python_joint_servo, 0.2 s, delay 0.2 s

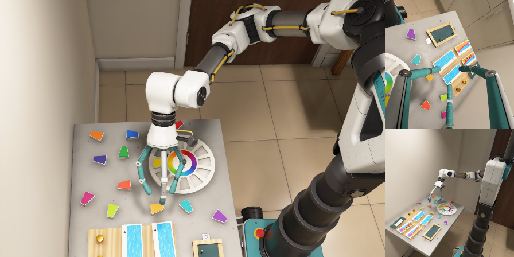R joints 39 40 -56 117 72 -70 27, 480 8 168, 0 59 -81, 83 45 33, 55, tips 0 -34 199, 30 17 200, -30 17 200. Torso joints 449. Base. Camera 510 485 1251, -9 -53 -84, -100 3 9
arm.servo_j([0.682, 0.703, -0.985, 2.049, 1.258, -1.223, 0.468])
arm.gripper.move(0.055)
arm.move_thumb(0.000, -0.034, 0.199)
arm.move_index(0.030, 0.017, 0.200)
arm.move_middle(-0.030, 0.017, 0.200)
torso.move(0.449)
base.move(0.000, 0.000, 0.000)

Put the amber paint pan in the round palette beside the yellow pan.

arm.servo_j([0.655, 0.643, -1.019, 1.764, 1.398, -1.185, 0.080])
arm.gripper.move(0.057)
arm.move_thumb(0.000, -0.034, 0.200)
